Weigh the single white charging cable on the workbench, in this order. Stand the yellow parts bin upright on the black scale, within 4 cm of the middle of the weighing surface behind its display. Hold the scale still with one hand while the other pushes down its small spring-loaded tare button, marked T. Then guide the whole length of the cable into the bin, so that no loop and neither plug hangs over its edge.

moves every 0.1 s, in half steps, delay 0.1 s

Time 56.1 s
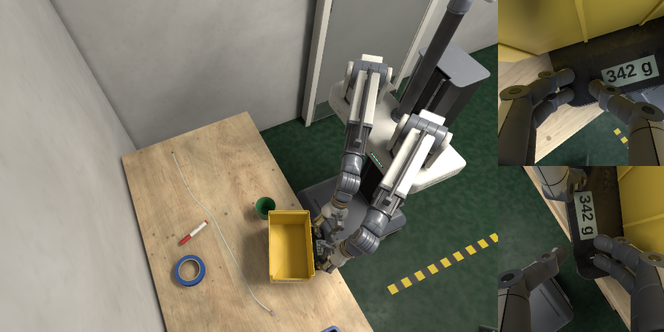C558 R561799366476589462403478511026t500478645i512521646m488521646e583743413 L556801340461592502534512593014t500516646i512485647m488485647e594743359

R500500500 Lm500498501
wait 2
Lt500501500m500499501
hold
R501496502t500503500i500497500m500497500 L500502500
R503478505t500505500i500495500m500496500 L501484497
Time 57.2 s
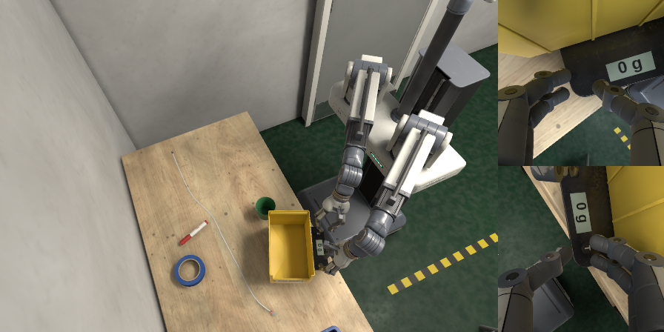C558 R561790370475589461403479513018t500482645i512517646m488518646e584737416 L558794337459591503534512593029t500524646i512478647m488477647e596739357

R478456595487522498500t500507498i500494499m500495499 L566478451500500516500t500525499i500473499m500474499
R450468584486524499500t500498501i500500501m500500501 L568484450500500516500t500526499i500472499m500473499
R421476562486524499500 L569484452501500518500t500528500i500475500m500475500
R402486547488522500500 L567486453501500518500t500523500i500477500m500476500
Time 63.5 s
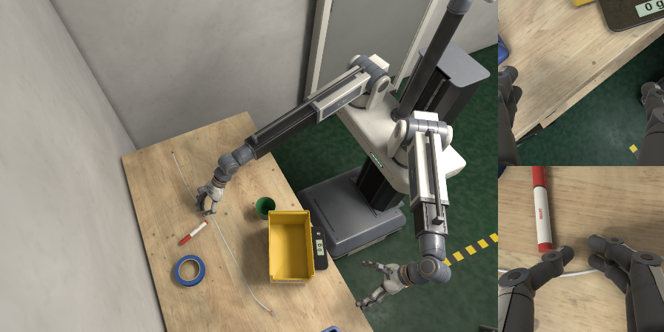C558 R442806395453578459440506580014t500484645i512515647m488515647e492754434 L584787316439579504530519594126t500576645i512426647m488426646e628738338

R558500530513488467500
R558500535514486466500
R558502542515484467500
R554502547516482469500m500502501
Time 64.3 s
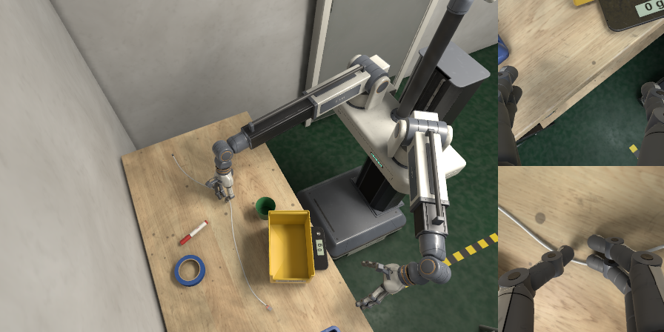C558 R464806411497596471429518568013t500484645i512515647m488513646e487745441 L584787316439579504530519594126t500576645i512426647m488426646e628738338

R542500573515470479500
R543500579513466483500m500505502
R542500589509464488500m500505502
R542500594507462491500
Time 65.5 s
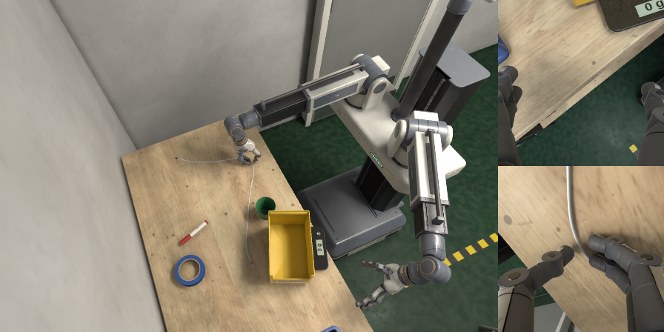C558 R493806457526597498404526506015t500484645i512515647m488516647e501745468 L584787316439579504530519594126t500576645i512426647m488426646e627738338

R568502555502460499500m500502501
R569502552501462497500
R564502548501464497500m500501501
R554502542502468499500
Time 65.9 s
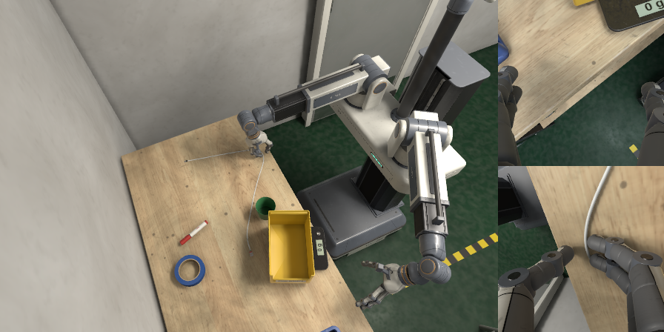C558 R507806468526596506406527480015t500484645i512515647m488517647e514745474 L584787316439579504530519594126t500576645i512426647m488426646e627738338

R541502534502476499500
R531500524502484499500m500501501
R517500513
R506500506499496498500m500500501
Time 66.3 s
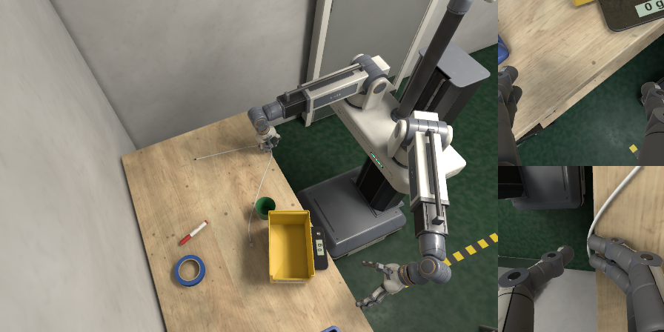C558 R515806474525596511411527464015t500484645i512515647m488517647e523745477 L584787316439579504530519594126t500576645i512426647m488426646e628738338

hold
hold
R509498504t500494500i500506500m500506500
R520498509t500493500i500508500m500509499
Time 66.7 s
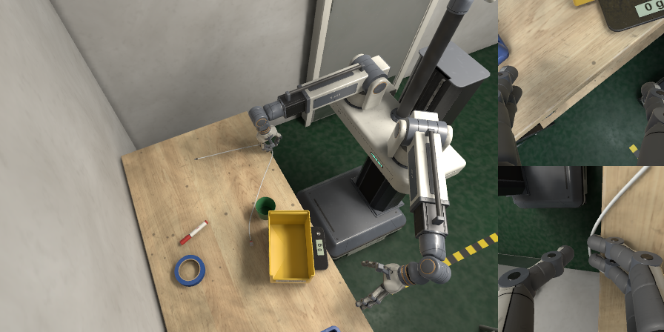C558 R516806475526596511412528462014t500484645i512515647m488516648e524745478 L584787316439579504530519594126t500576645i512426647m488426646e628738338

R529498513499500503500t500494500m500508499
R532498514m500503499
R538498517499500505500i500501500
R542500519499500505500m500499500
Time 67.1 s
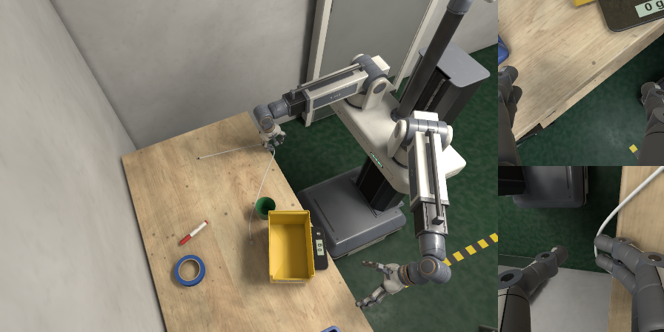C558 R521806477524596511411527462029t500477645i512522647m488524647e529744480 L584787316439579504530519594126t500576645i512426647m488426646e628738338

R532500514498500504500m500499500
R511500507498500504500
R492500498497500507500
R479500492498500508500
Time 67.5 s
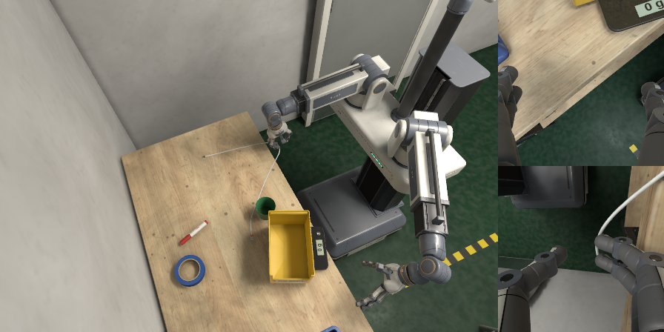C558 R527806480521597509411523462029t500477645i512523647m488523647e537744483 L584787316439579504530519594126t500576645i512426647m488426646e628738338

R475500489497500507500
R479504492497500507500
R489510497
R498516501498500504500
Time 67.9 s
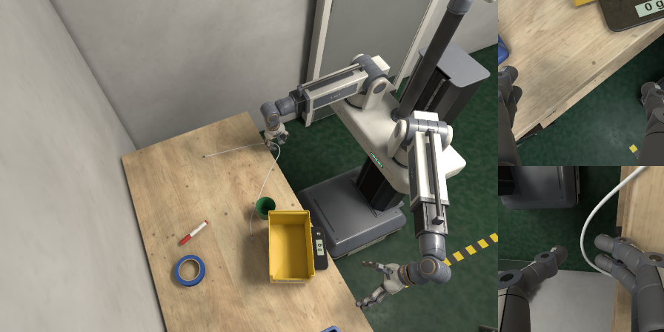C558 R522807478516598507410518461029t500477645i512523647m488523647e535744482 L584787316439579504530519594126t500576645i512426647m488426646e627738338

R504520502498500504500
R507522503499500505500t500504500i500495500m500496500
R512524504499500503500t500505500i500495500m500496500
R513524506t500505500i500496500m500496500
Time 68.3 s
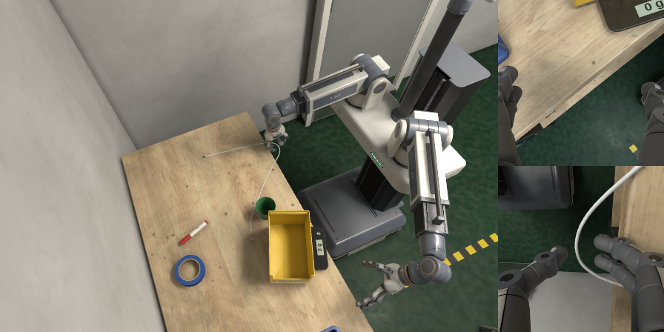C558 R522810478513599506409514461026t500477645i512521646m488521646e537746483 L585787316439579504530519594126t500576645i512426647m488426646e628738338

R508512505t500505500i500495500m500496500
R504504502t500505500i500495500m500496500
R500502500t500505500i500495500m500496500
Rt500505500i500495500m500496500
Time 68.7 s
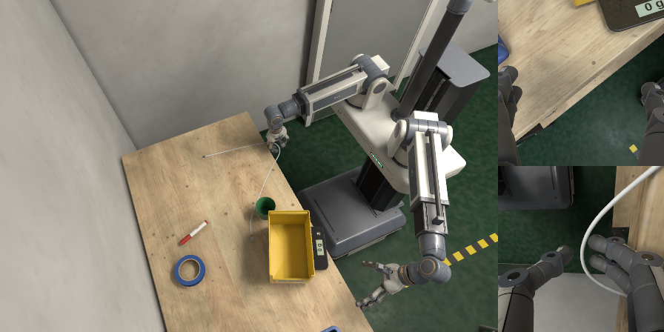C558 R524814478513599506409514461014t500484645i512515647m488516646e539749484 L584787316439579504530519594126t500576645i512426647m488426646e628738338

Rt500505500i500495500m500496500
R501498502t500505500i500495500m500496500
Rt500505500i500495500m500496500
Rt500505500i500495500m500496500
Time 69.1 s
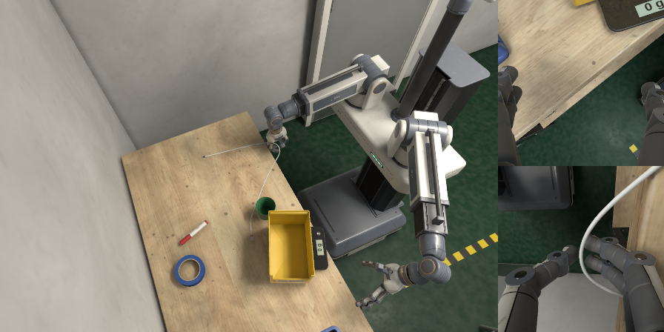C558 R524814478513599506409514461003t500490645i512509647m488511646e539749484 L584787316439579504530519594126t500576645i512426647m488426646e627738338

Rm500496500
Rm500496500
Ri500498499m500499500
R501500502t500505498i500495498m500498499
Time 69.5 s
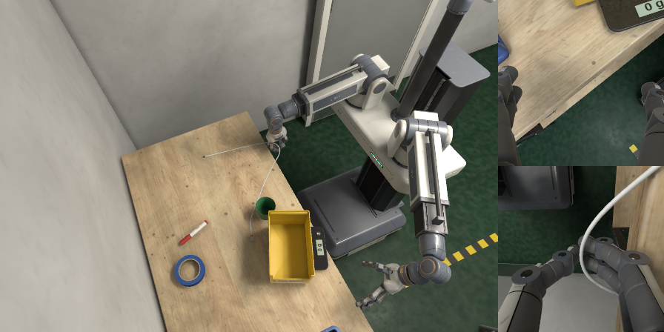C558 R524814478513599506409514461000t500494646i512505647m488507646e539749484 L584787316439579504530519594126t500576645i512426647m488426646e627738338

Rt500509496i500492497m500495498
Rt500511495i500491496m500493497
Rt500504498i500496498m500498499
Rt500506497i500494497m500496498
Rt500509495i500491496m500494497
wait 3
R497476499
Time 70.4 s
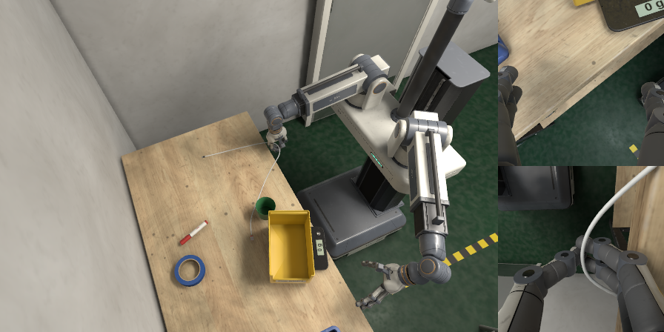C558 R524814478513599506409514461000t500497644i512503646m488505645e539750484 L584787316439579504530519594126t500576645i512426647m488426646e628738338

R495452499
R491428493498502501500
R489418486496506505500
R475416466492512510500
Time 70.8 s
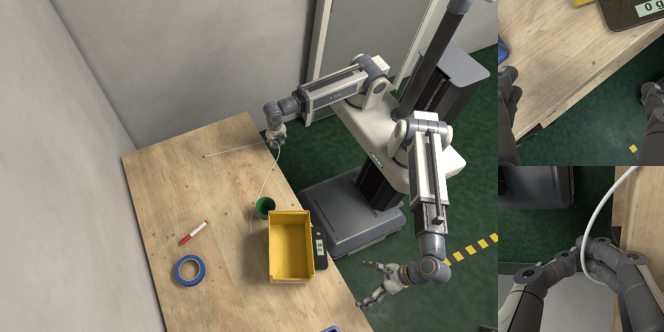C558 R522806478513599505409514461000t500497644i512503646m488505645e538743484 L584787316439579504530519594126t500576645i512426647m488426646e628738338

R461418451488518514500
R451420441487520517500
R448420438487522517500
R447420436485522518500
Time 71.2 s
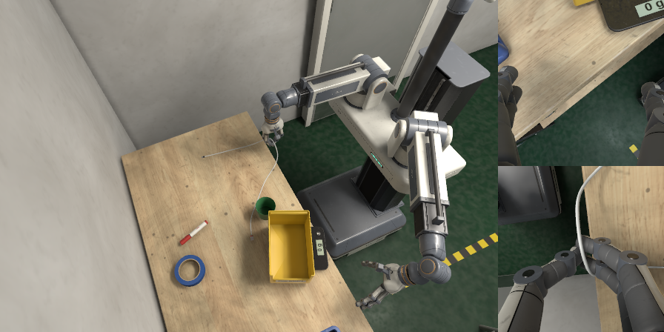C558 R515790468504600498404503471000t500497644i512503646m488504645e536730480 L584787316439579504530519594126t500576645i512426647m488426646e627738338

R447422439485522518500
R447422439485522518500
R447422436485522518500
R448422438486522520500
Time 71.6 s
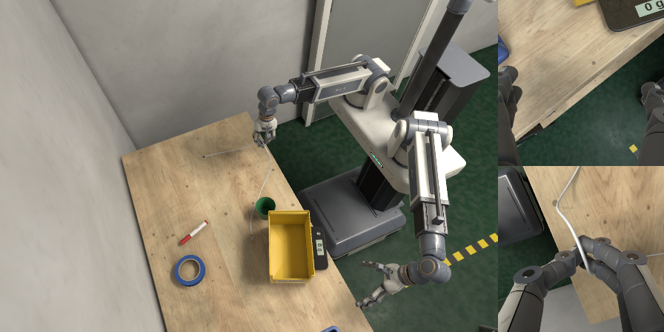C558 R504774455490599489402489487000t500497644i512503646m488504645e532718473 L584787316439579504530519594126t500576645i512426647m488426646e627738338

R448422438486522520500
R447422439485522518500
R448422438485520518500
R452420440484520519500
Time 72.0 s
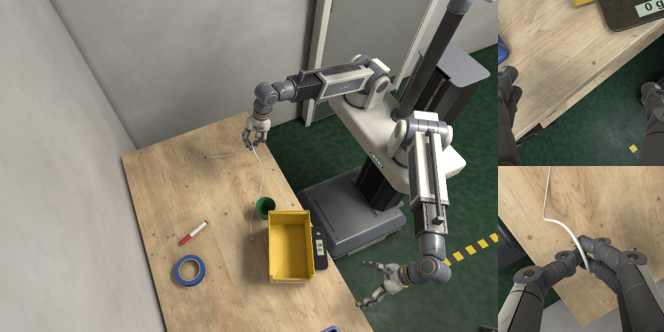C558 R492758441475595482403475504000t500497644i512503646m488504645e528706464 L584787316439579504530519594126t500576645i512426647m488426646e627738338

R455416441483520518500
R458412441480520517500
R462410441480518517500
R469408444477518516500
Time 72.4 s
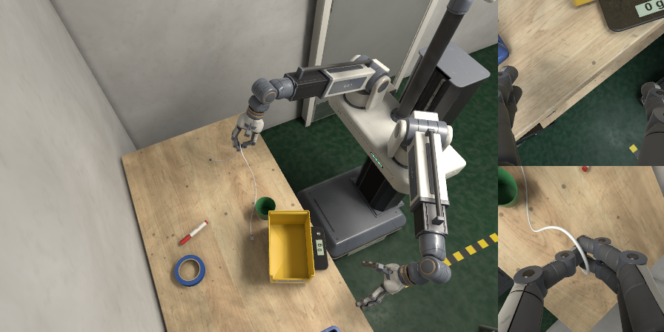C558 R482741428461589476409466521000t500497644i512503646m488504645e526695456 L584787316439579504530519594126t500576645i512426647m488426646e627738338

R475404447474516515500
R481402449472516515500
R486400453471514513500
R489398455469512511500
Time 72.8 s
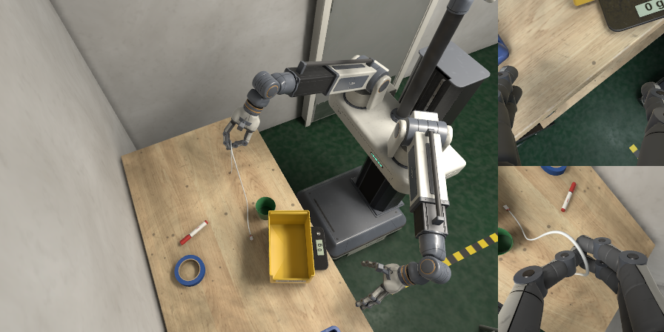C558 R476722417449579467416461538000t500497644i512503646m488504645e526684450 L584787316439579504530519594126t500576645i512426647m488426646e627738338

R495396456467510511500
R500394461466510509500
R505392462464508510500m500495498
R509394464463506508500
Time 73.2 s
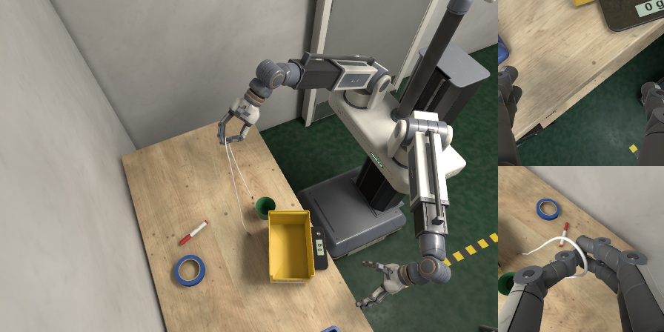C558 R474701407440567456423466553000t500497644i512503646m488504645e528672447 L584787316439579504530519594126t500576645i512426647m488426646e628738338

R514394466463506508500
R516392469463506508500
R516392469461504509500
R519394465461504509500
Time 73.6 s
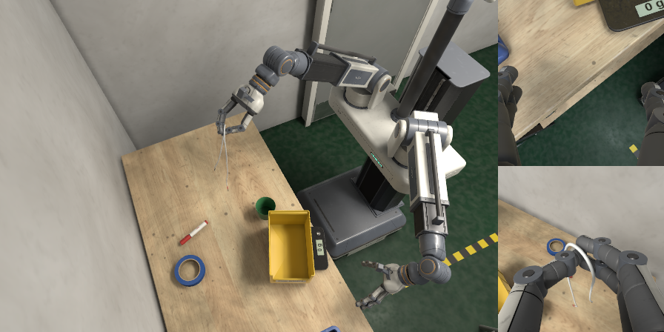C558 R476679399434550444427477564000t500497644i512503646m488504645e532662447 L584787316439579504530519594126t500576645i512426647m488426646e628738338

R523398461463502508500
R530408454467500508500
R537420450471498506500
R543434448477496504500
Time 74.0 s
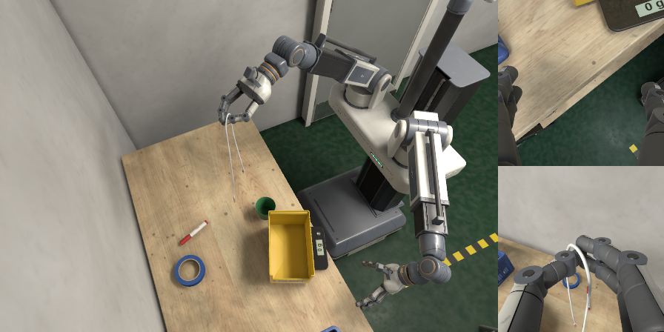C558 R481658390431531434429490570000t500497644i512503646m488504645e537654444 L584787316439579504530519594126t500576645i512426647m488426646e627738338

R548448448481494504500
R553462445488492503500
R557470443489488502500
R560478441494488501500
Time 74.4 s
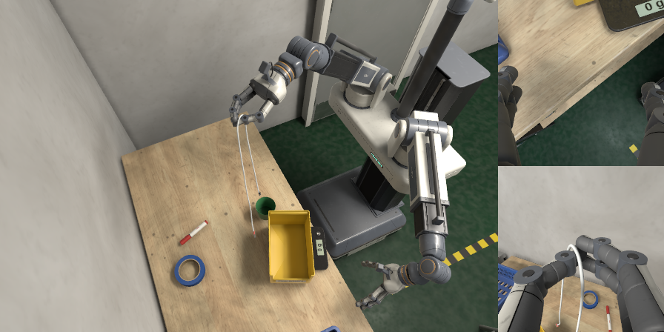C558 R490647378433520429427498568000t500497644i512503646m488504645e544650437 L584787316439579504530519594126t500576645i512426647m488426646e627738338

R560486441496486500500
R562492440498486501500
R562496440500486500500
R563496441500486500500
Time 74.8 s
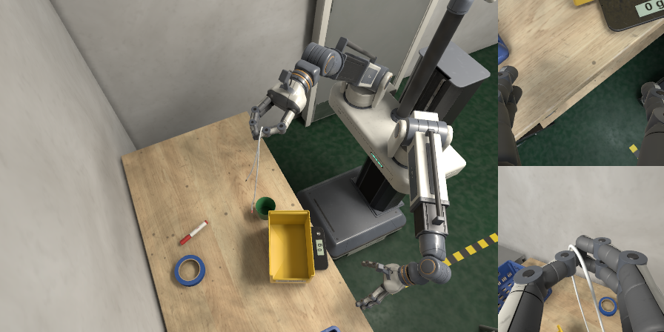C558 R502644365440517422421500561000t500497644i512503646m488504645e551648429 L584787316439579504530519594126t500576645i512426647m488426646e627738338

R563496441500486500500
R563496441500486500500
R561496442500486500500
R554496446500488500500
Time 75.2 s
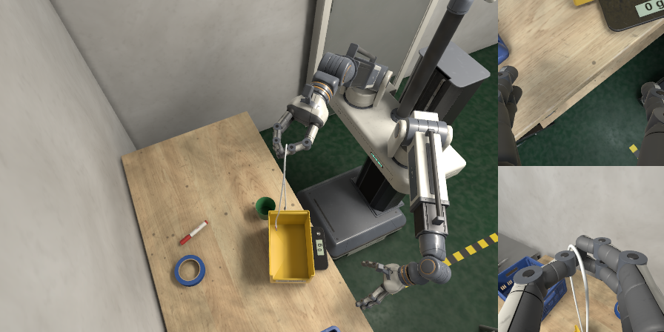C558 R515644352447518417415500553000t500497644i512503646m488504645e558648420 L584787316439579504530519594126t500576645i512426647m488426646e627738338

R548496452498488501500
R539496465497490499500
R528496476499494498500
R517496490500496500500
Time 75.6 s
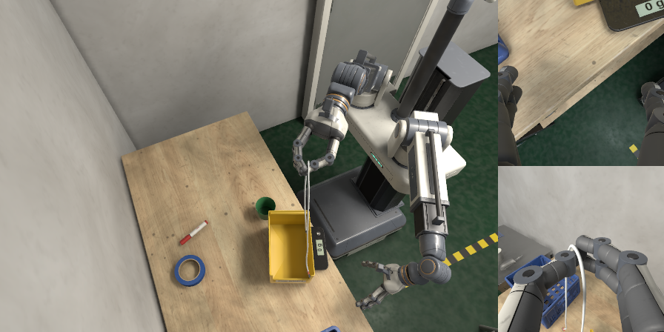C558 R526643342454517413411500547000t500497644i512503646m488504645e563648413 L584787316439579504530519594126t500576645i512426647m488426646e627738338

hold
hold
hold
hold
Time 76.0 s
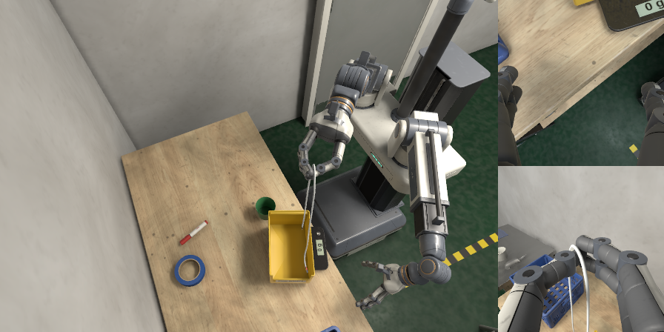C558 R528643340456517412411500545000t500497644i512503646m488504645e564647412 L584787316439579504530519594126t500576645i512426647m488426646e628738338

hold
R499496505
hold
hold
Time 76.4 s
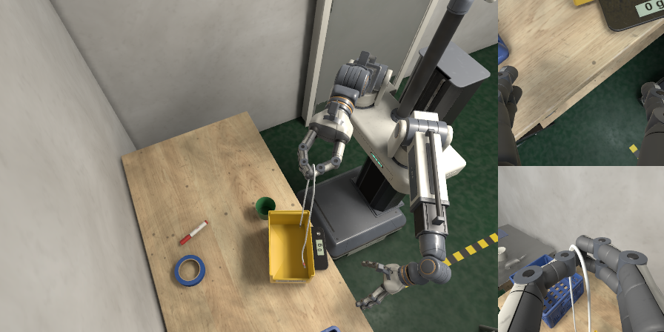C558 R528643340456517412411500545000t500497644i512503646m488504645e564647412 L584787316439579504530519594126t500576645i512426647m488426646e628738338

hold
hold
hold
hold
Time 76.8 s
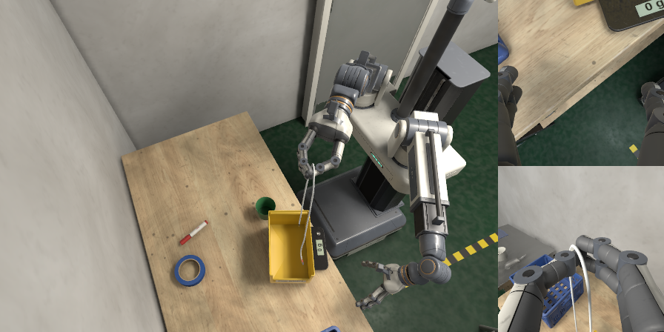C558 R527643340456517412411500545000t500497644i512503646m488504645e563647412 L584787316439579504530519594126t500576645i512426647m488426646e628738338

hold
hold
hold
hold
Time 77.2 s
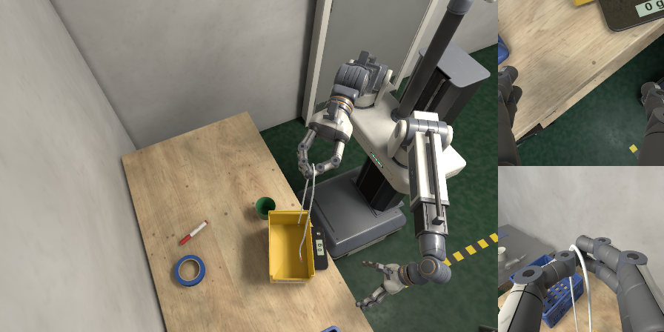C558 R527643340456517412411500545000t500497644i512503646m488504645e563647412 L584787316439579504530519594126t500576645i512426647m488426646e628738338

hold
hold
hold
hold
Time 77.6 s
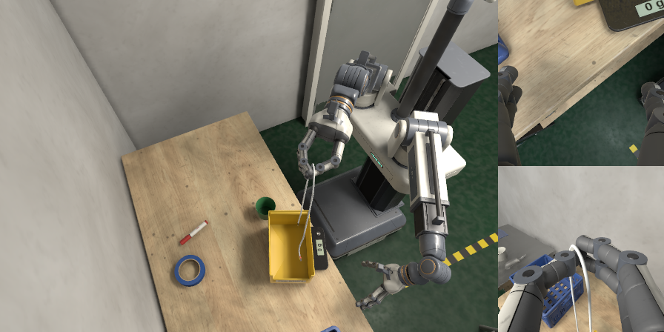C558 R527643340456517412411500545000t500497644i512503646m488504645e563647412 L584787316439579504530519594126t500576645i512426647m488426646e628738338

hold
hold
hold
hold
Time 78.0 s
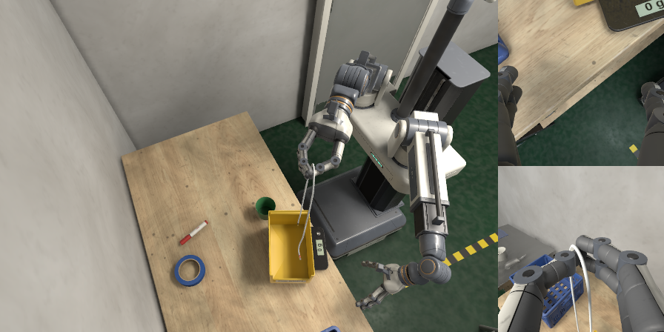C558 R527643340456517412411500545000t500497644i512503646m488504645e563647412 L584787316439579504530519594126t500576645i512426647m488426646e628738338

hold
hold
hold
hold
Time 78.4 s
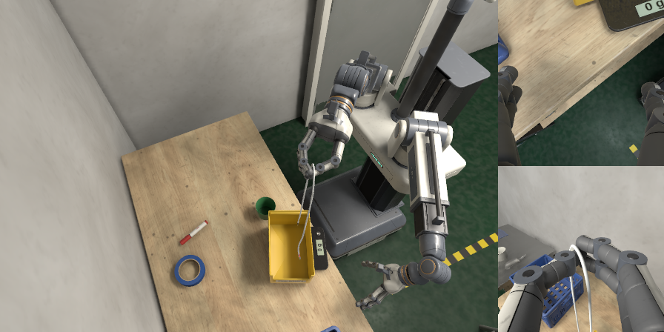C558 R527643340456517412411500545000t500497644i512503646m488504645e563647412 L584787316439579504530519594126t500576645i512426647m488426646e627738338

hold
hold
hold
hold
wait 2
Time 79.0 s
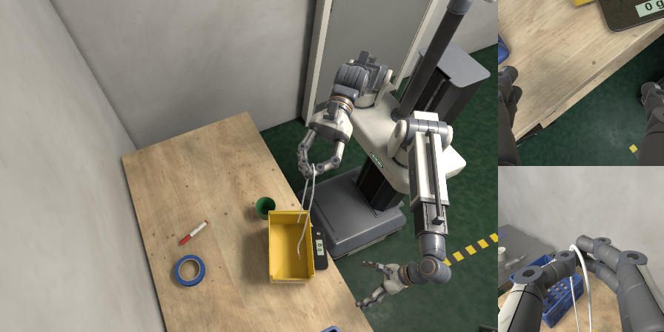C558 R527643340456517412411500545000t500497644i512503646m488504645e563647412 L584787316439579504530519594126t500576645i512426647m488426646e628738338

hold
hold
hold
hold
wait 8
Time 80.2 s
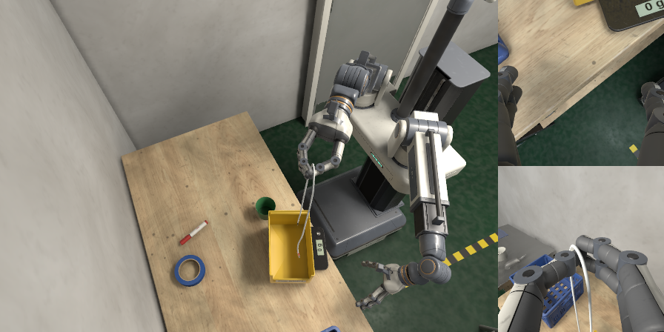C558 R527643340456517412411500545000t500497644i512503646m488504645e563647412 L584787316439579504530519594126t500576645i512426647m488426646e628738338

hold
hold
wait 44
R497518507507500496500
R492544510515502491500
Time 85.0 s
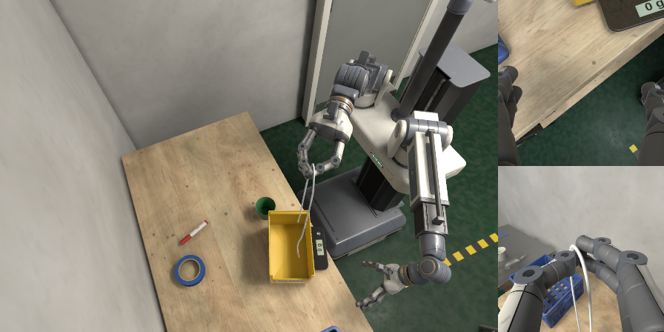C558 R527643340456518412411500545000t500497644i512503646m488504645e563647412 L584787316439579504530519594126t500576645i512426647m488426646e628738338

R487568513525504487500
R484582512530504484500
R486592511530506477500
R487594510527508472500
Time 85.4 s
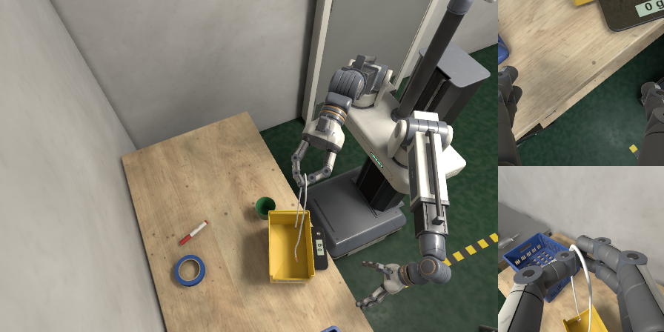C558 R525659342456537418412500547000t500497644i512503646m488504645e561650411 L584787316439579504530519594126t500576645i512426647m488426646e628738338

R492588507518512468500
R496582505512516465500
R500572504507520465500
R501564506507520465500
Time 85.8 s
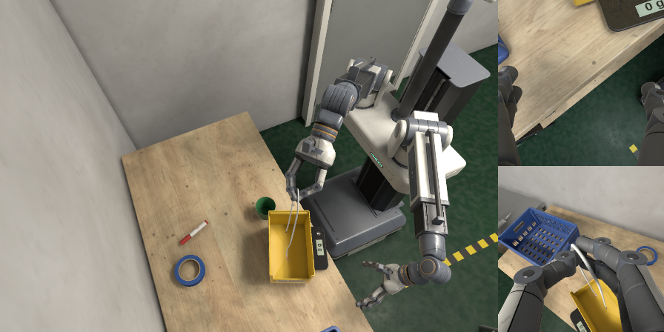C558 R523678343460556427418514556000t500497644i512503646m488504645e558656407 L584787316439579504530519594126t500576645i512426647m488426646e627738338

R504552511505522466500
R506538517504526467500
R507528524502528468500
R508522525500528469500
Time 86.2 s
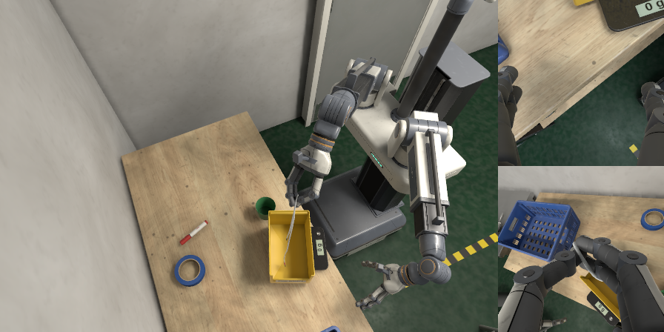C558 R524689345463567436434529569000t500498644i512502646m488504645e557660404 L584787316439579504530519594126t500576645i512426647m488426646e628738338

R509518527501528471500i500493497
R510514529501528471500
R510512529501528471500
R510514529501528471500
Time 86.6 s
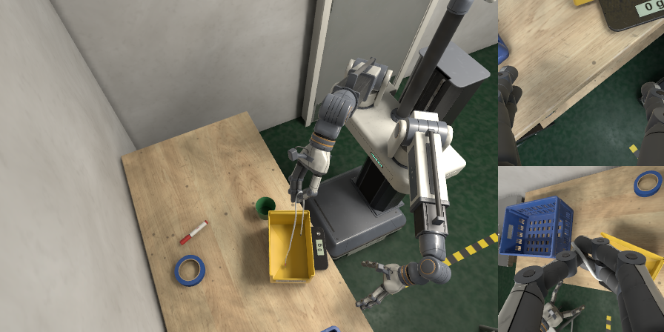C558 R526693351466575444457541581000t500499643i512501646m488504645e557660404 L584787316439579504530519594126t500576645i512426647m488426646e628738338

R510522529503526470500t500507497
R510530529507522473500
R506544522513504483500
R504554511519484496500
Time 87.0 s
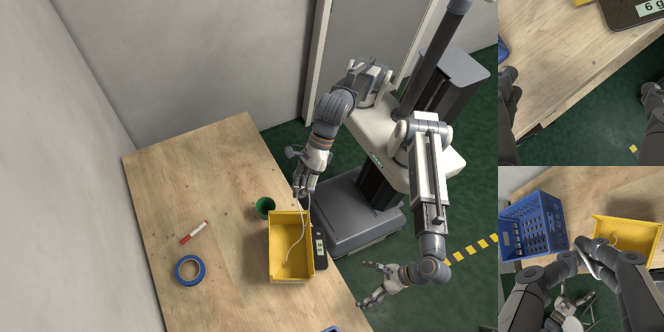C558 R528699356472583452479544587000t500500643i512501646m488504645e556660405 L584787316439579504530519594126t500576645i512426647m488426646e628738338

R501552502519470508500
R501542495517466513500
R500538493515464514500
R500538493514464515500
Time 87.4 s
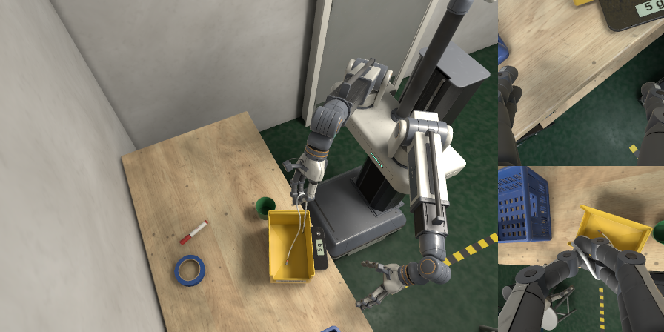C558 R529709356477588458460531586000t500500643i512501646m488504645e553666402 L584787316439579504530519594126t500576645i512426647m488426646e627738338

R500540496514464515500
R498538497513464513500
R497536495513464513500
R497538495513464513500
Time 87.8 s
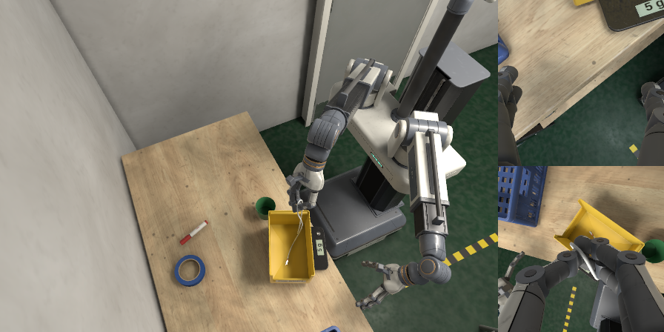C558 R528718354479589460436518575000t500500643i512501646m488504645e552673399 L584787316439579504530519594126t500576645i512426647m488426646e627738338

R498538497513464513500
R498538497513464513500
R496538498513462513500
R498538497512462512500
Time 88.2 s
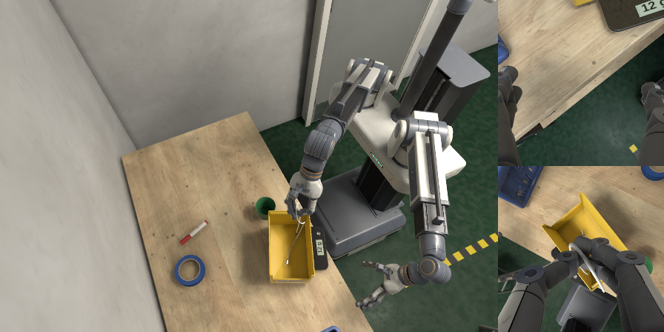C558 R528726353480591463418505557000t500500643i512501646m488504645e551679397 L584787316439579504530519594126t500576645i512426647m488426646e627738338

R496538498512464512500
R496536498512464512500
R497538499512462512500
R496538500512462512500
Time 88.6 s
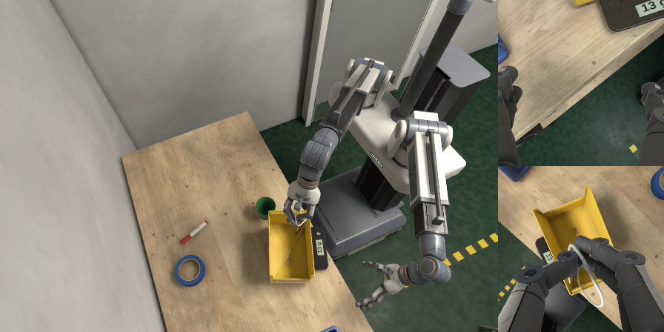C558 R527735352482592466406494533000t500500643i512501646m488504645e549685394 L584787316439579504530519594126t500576645i512426647m488426646e627738338

R496538500510464513500i500494497
R496540500510464513500
R498540501511462510500
R498538501511462510500
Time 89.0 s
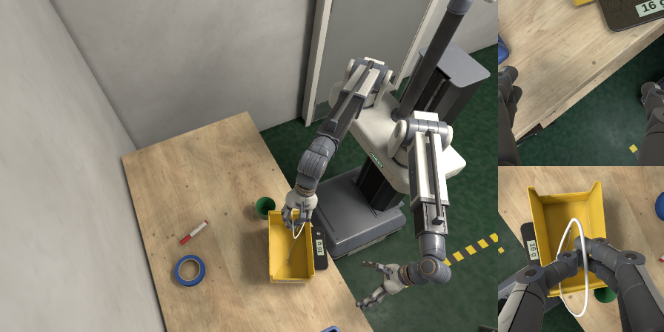C558 R526744352483593469401484506000t500500643i512501646m488504645e548692392 L584787316439579504530519594126t500576645i512426647m488426646e627738338

R498538501511462510500
R498538501511462510500
R498540501511462510500
R498542501511462510500
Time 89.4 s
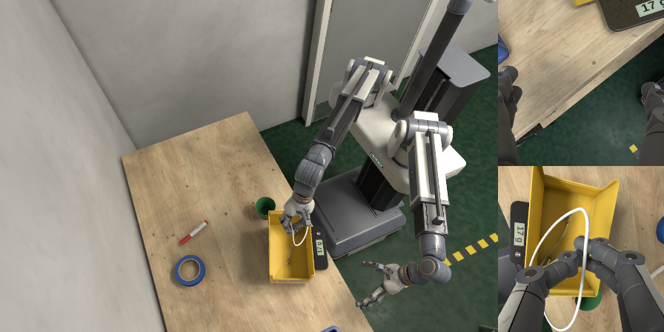C558 R526752351485595472405478478000t500500643i512501646m488504645e547699391 L584787316439579504530519594126t500576645i512426647m488426646e628738338

R499546503511462507500
R499554503511462507500
R499572503510468505500
R499588503509474504500
